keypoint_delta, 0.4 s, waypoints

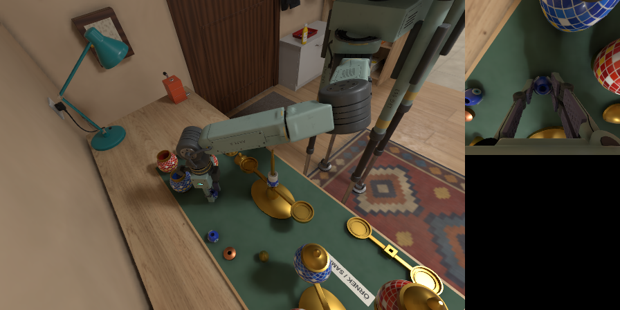R -160 623 381, 0 100 0, 15 0 99, 31. Base. Camera 664, -11 75 65, 99 14 0

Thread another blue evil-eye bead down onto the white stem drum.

R523422498502499506500499495 B500500500
